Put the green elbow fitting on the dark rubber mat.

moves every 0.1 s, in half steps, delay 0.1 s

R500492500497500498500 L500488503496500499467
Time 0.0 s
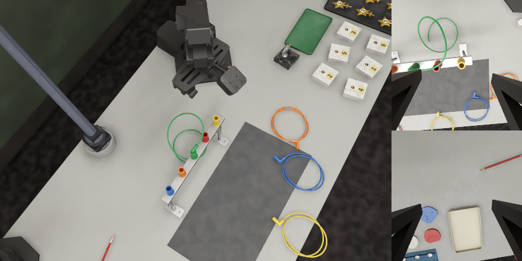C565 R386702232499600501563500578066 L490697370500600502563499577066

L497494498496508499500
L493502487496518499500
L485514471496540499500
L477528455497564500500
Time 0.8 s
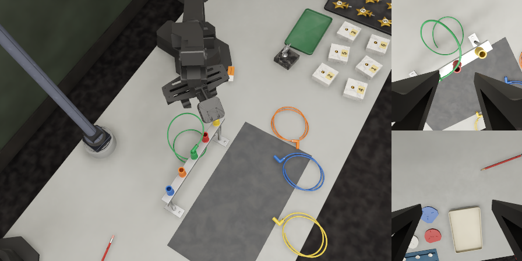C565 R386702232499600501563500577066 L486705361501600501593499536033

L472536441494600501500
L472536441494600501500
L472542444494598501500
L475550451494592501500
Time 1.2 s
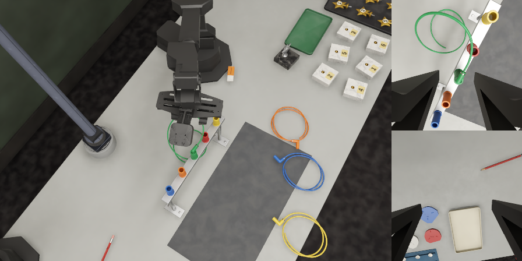C565 R386702232499600501563500577066 L482713352500600501598500479033

L479548461494572501500
L487544477494546501500
L491532488
L495514496497510500500
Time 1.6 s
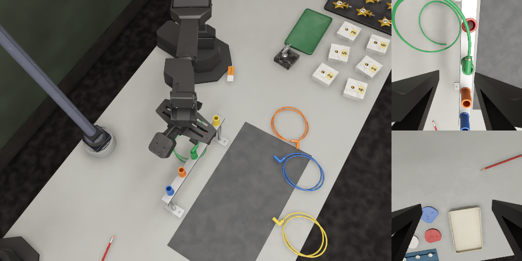C565 R386702232499600501563500577066 L480721346500600499583499444033

hold
L496496499
hold
L500500497
L504508495
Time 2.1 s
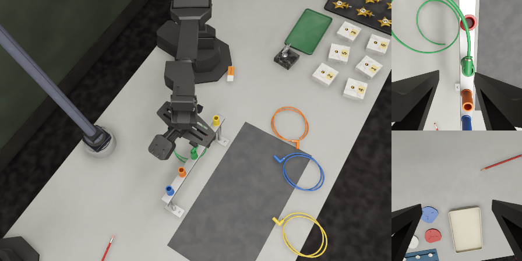C565 R386702232499600501563500577066 L480723346500600499582499443033

L510520493
L519532492
L523536493
L523538493
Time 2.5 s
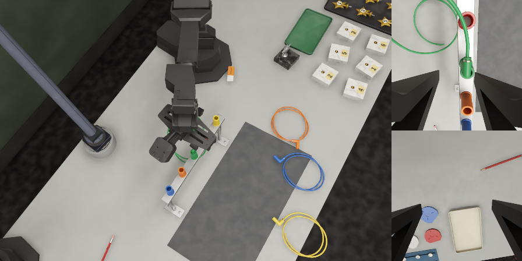C565 R386702232499600501563500577066 L481726345500600499581499442033

L516532492
L509524494
L505514496
L504504498
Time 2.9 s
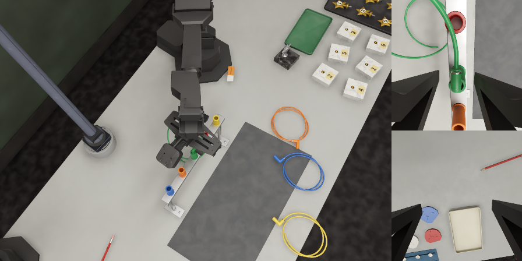C565 R386702232499600501563500577066 L483733344500600499582499442033

hold
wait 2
L504484505
L504478511497500500467
L504476511
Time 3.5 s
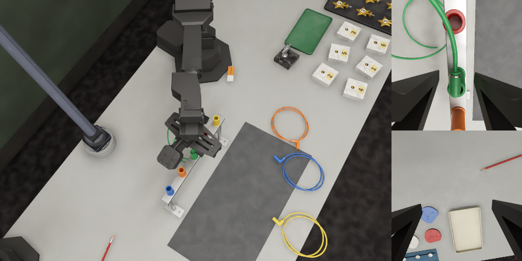C565 R386702232499600501563500577066 L483734344500600500581500442033

hold
L504472505
hold
hold
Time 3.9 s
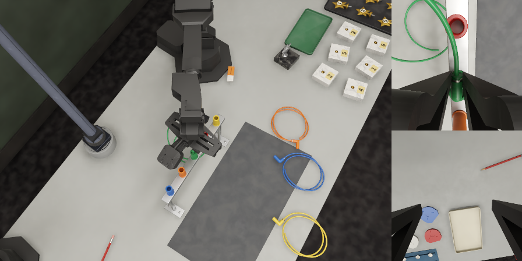C565 R386702232499600501563500577066 L484735345500600501582500442009

hold
hold
L502456504
L501440506
L501420506
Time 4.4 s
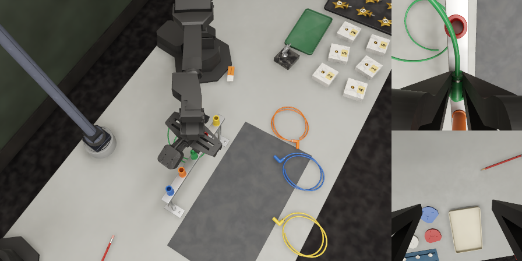C565 R386702232499600501563500578066 L484734345500600501582500442009

L501404506
L500384507
L497364510490500500500
L497340518484500501500
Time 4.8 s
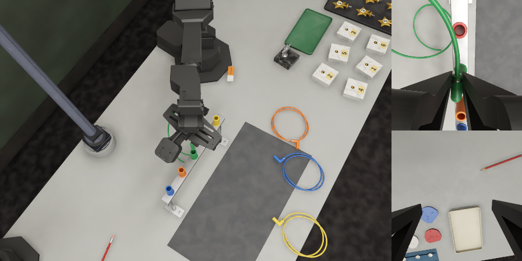C565 R386702232499600501563500578066 L483723346500600502582501442009

L493324525474500501500
L491314531456500502500
L491306536436500504500
L488302536421500505500
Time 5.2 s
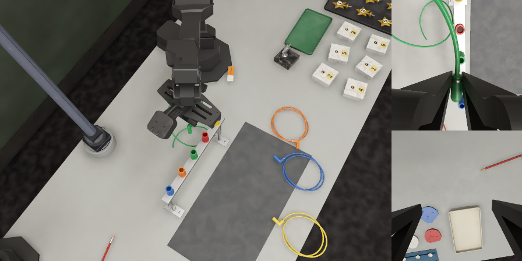C565 R386702232499600501563500578066 L483700348500600491581495442009

L485304533414500507500
L481308531413500509500
L483310532413502509500
L487310530413502509500
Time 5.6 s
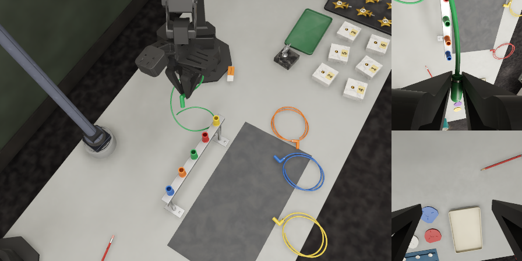C565 R386702232499600501563500578066 L481674352498587451582474449009

L493308525412502506500
L517314508413498502500
L547326488418494493500
L590360458426488481500
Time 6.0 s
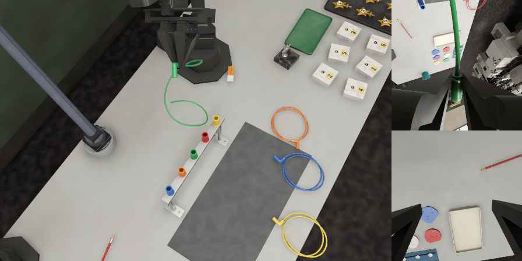C565 R386702232499600501563500578066 L481648353495558419582456464009

L624396433439482471500
L639434413453478466500
L642468399465476466500
L640506403482478471500
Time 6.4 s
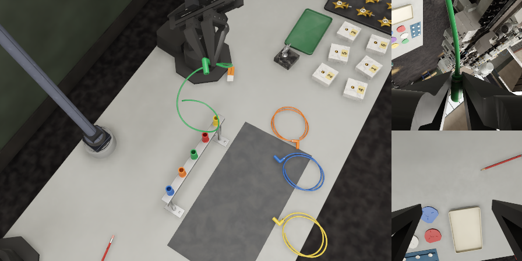C565 R386702232499600501563500578066 L499635341510531406576437487009

L634540413498480476500
L607584438523486487500
L572618465541492499500
L533640487557498508500
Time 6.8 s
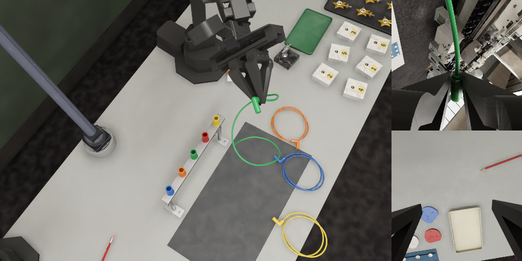C565 R386702232499600501563500578066 L519645327523534409570429491009

L504650501565500514500
L491662508569500518500
L486668512571500519500
L482672514573502520500
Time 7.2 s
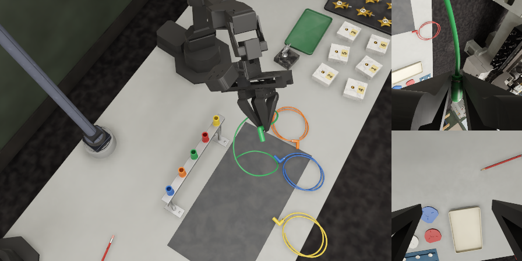C565 R386702232499600501563500578066 L522671326520566427575442468009

L482678517574502521500
L482674517573500520500
L482670514568500519500
L483668512556500515500
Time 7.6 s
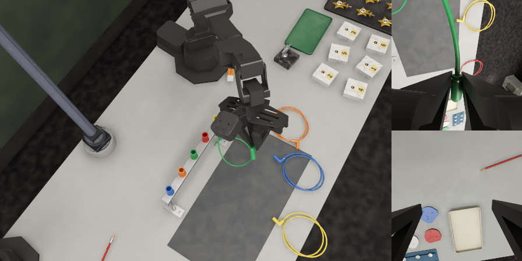C565 R386702232499600501563500578066 L520701328510591460580469449009

L484666511544500511500
L485666506528500506500
L483666499
L484666488
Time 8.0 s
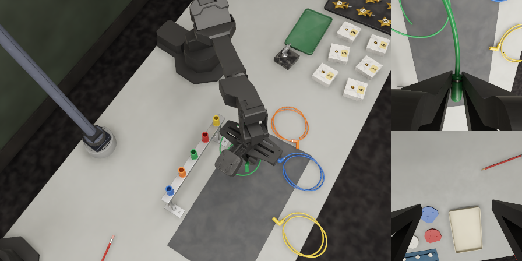C565 R386702232499600501563500578066 L518729330504599484581488443009

L488662476
L494648468497500500500
L498628466
L500602467
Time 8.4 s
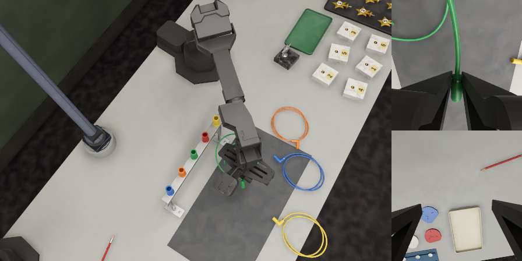C565 R386702232499600501563500578066 L517756327503599486581489443009

L499580472
L498560476
L498546483
L498532486
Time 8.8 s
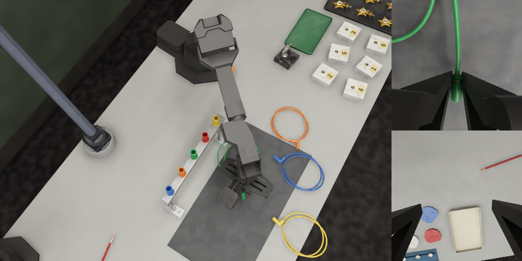C565 R386702232499600501563500578066 L518770323503599486581489443009

L497522488
hold
L496500492
hold
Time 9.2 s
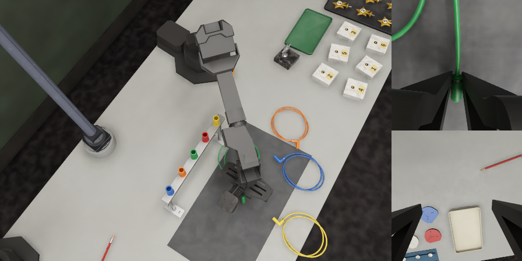C565 R386702232499600501563500578066 L518775322503599486581489443009

hold
L495490494497500500532
hold
hold
hold
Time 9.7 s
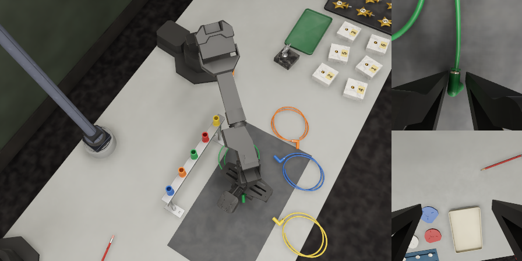C565 R386702232499600501563500578066 L518776322503599486581489443021

hold
hold
L496484495
L497470498
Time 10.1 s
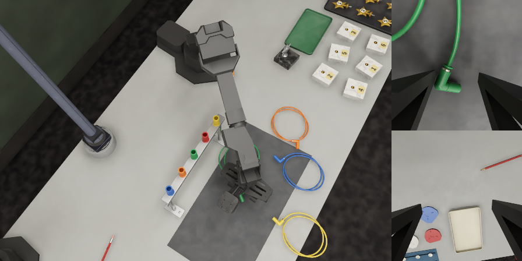C565 R386702232499600501563500578066 L518776322503599486581489443041

L497446500
L496408502
L495364504
L495330506
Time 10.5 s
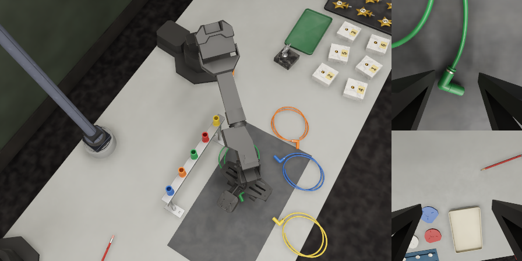C565 R386702232499600501563500578066 L517775324502599490581492442041

L495322514
L493342515
L496370512
L498404506
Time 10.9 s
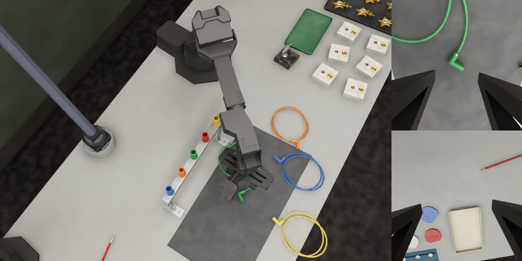C565 R386702232499600501563500578066 L516755327502599489581492442041

hold
hold
L500454493
hold
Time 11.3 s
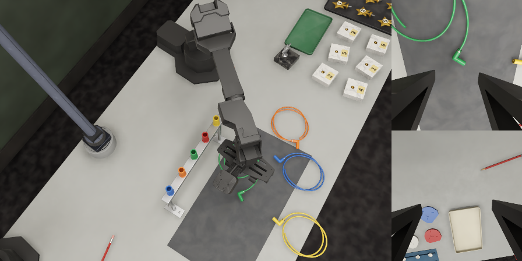C565 R386702232499600501563500578066 L516749329502599490581492442041

hold
hold
hold
hold
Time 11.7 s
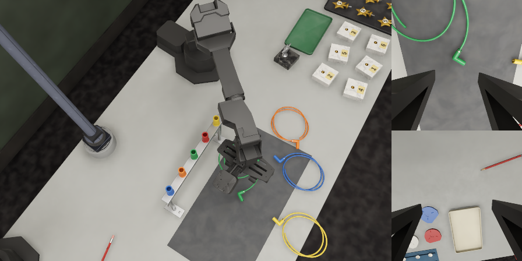C565 R386702232499600501563500578066 L516749329502599490581492442041

hold
hold
hold
hold
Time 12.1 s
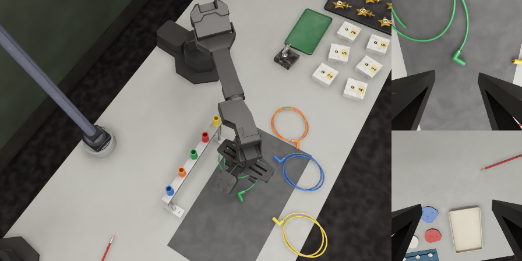C565 R386702232499600501563500578066 L516749329502599490581492442041

done
